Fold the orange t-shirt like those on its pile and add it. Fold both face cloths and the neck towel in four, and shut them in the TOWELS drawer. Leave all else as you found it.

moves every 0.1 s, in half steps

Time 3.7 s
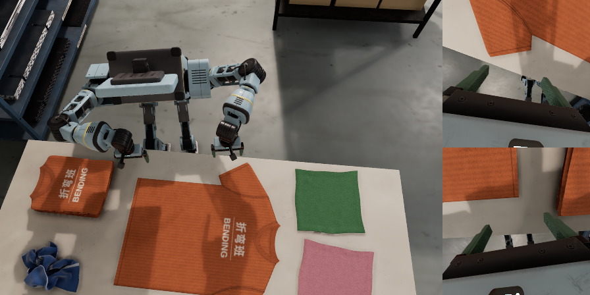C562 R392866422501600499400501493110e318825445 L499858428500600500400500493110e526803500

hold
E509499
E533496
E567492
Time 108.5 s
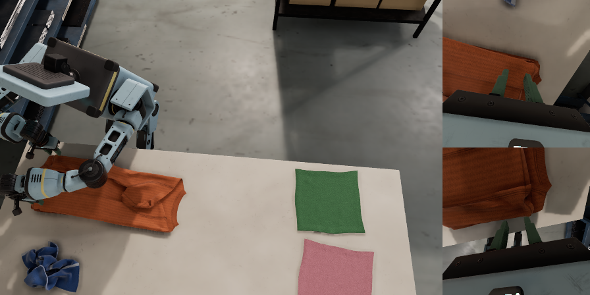C562 R298863432500600500401500511033e226822459 L291863372500600501401500511033e366818387

B495513500
B494515500
B494518500
L500500500 B493521500
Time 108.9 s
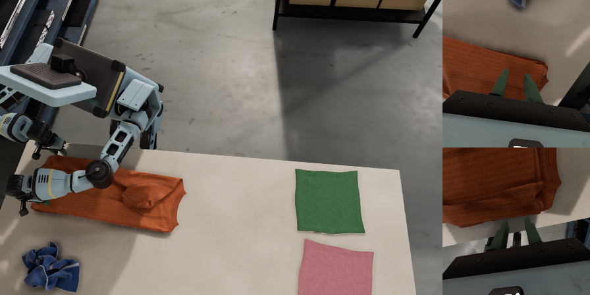C562 R305863431500600500401500511033e233822458 L299863371500600501401500511033e373818386

B492523500
B492525500
B491528500
B490530500
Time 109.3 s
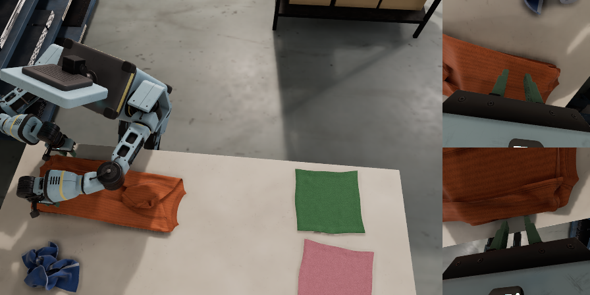C562 R317863429500600500401500511033e244822456 L311863370500600501401500511033e384818385

B489531500
B489533500
B488535500
B488536500
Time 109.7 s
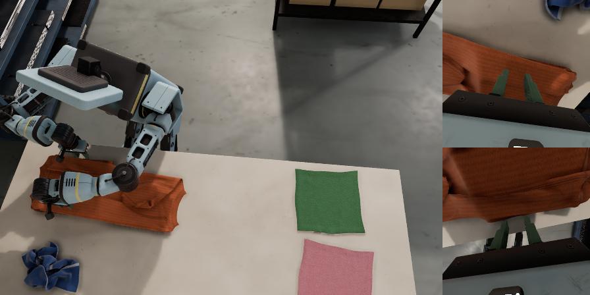C562 R332863427500600500401500511033e259822455 L326863368500600501401500511033e399818383

B487537500
B487538500
B487539500
B487539500
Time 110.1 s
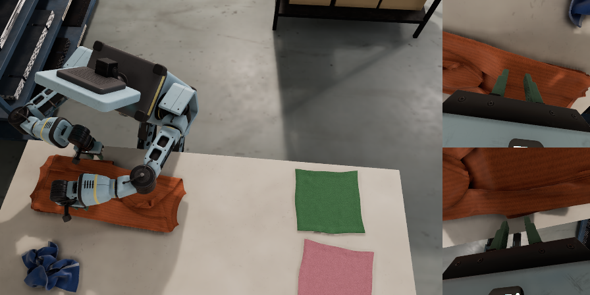C562 R350863425500600500401500511033e277822452 L344863366500600501401500511033e417818381

B487539499
B486540499
B486540500
B486540500
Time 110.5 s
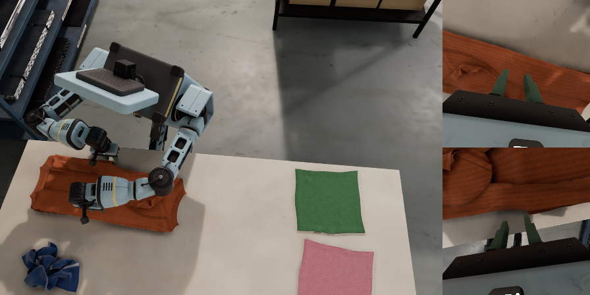C562 R368863423500600500401500511033e295822450 L362863364500600501401500511033e435818379

B487539500
B487538500
B488537500
B488536500
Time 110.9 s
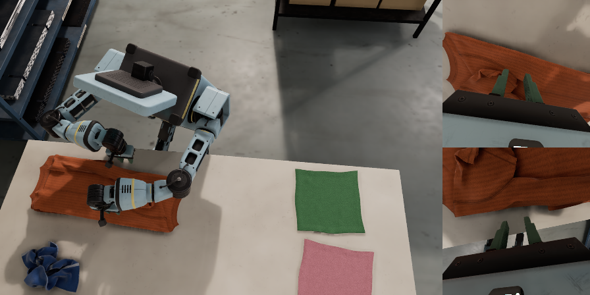C562 R385863421500600500401500511033e312822448 L379863361500600501401500511033e452818376

B488535500
B489533500
B489532500
B490530500
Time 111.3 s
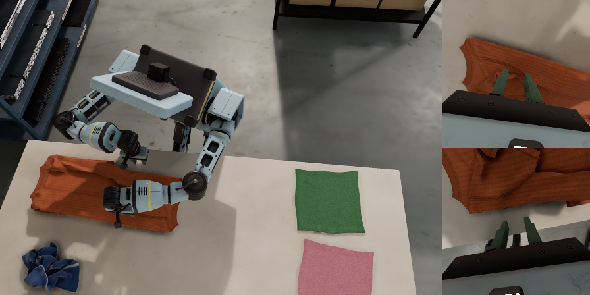C562 R400863419500600500401500511033e327822446 L394863359500600501401500511033e467818374

B490528500
B491525500
B492523500
B493521500
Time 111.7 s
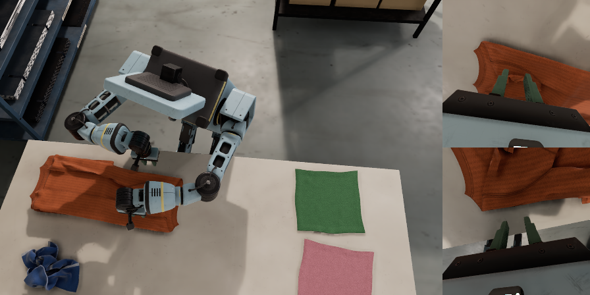C562 R412863418500600500401500511033e339822445 L405863358500600501401500511033e479818373

B494518500
B495516500
B496513500
B497510500
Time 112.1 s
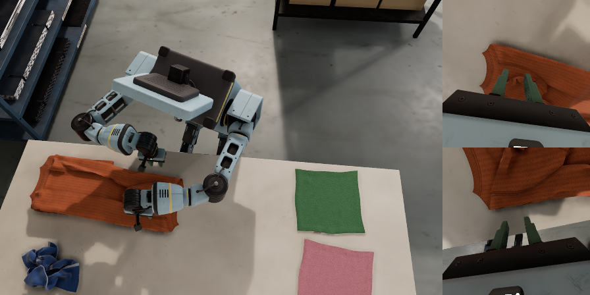C562 R418863416500600500401500511033e347822444 L412863357500600501401500511033e487818372

B497507500
B498505500
hold
hold
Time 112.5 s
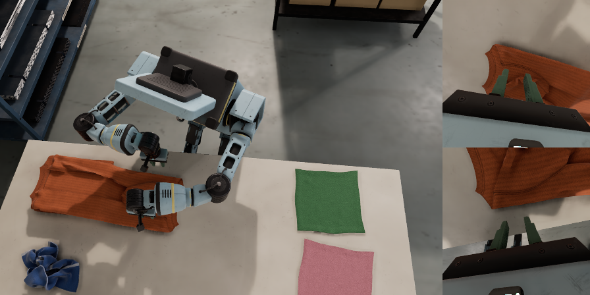C562 R420863416500600500401500511033e349822443 L414863357500600501401500511033e489818372

hold
hold
hold
R502500499 L502500499
